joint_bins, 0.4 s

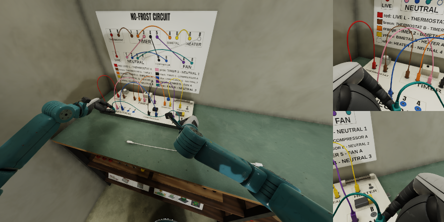R joints 47 13 -62 118 -10 -104 124, 505 -22 132, 54 46 -71, 65 -76 0, 1, tips 15 36 125, 16 58 126, 6 45 64. L joints 23 54 -10 105 53 -51 65, 569 342 132, 35 -61 -71, -87 -50 0, 1, tips 15 -36 124, 16 -59 126, 7 -45 63. Torso joints 321. Base. Camera 147 8 525, 74 7 -66, 10 -100 0

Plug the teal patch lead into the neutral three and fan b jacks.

129 128 131 119 125 137 130 1 128 128 128 128 128 128 128 128 128 130 102 128 142 55 103 187 0 129 127 128 128 128 128 128 129 129 128 128 128 128
